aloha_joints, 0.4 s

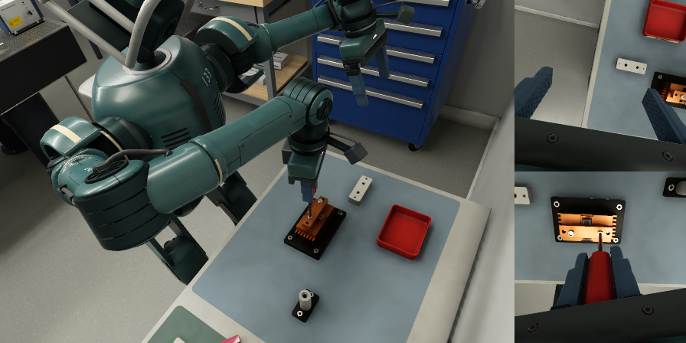R joints 117 12 -101 98 -65 83 64, 391 12 167, 1 -1 -100, 29 -96 2, 24. L joints 90 63 -53 122 -87 112 57, 397 274 244, 32 0 -95, 1 -100 0, 102. Torso joints 375. Base. Camera 622 -361 704, -48 49 -73, 80 58 -13
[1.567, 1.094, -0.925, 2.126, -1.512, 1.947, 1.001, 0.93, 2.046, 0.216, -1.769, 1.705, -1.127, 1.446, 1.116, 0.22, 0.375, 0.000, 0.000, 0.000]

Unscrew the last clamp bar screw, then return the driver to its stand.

[1.567, 1.093, -0.926, 2.126, -1.513, 1.946, 1.001, 0.93, 2.151, 0.194, -1.888, 1.708, -1.025, 1.347, 1.943, 0.00, 0.376, 0.000, 0.000, 0.000]
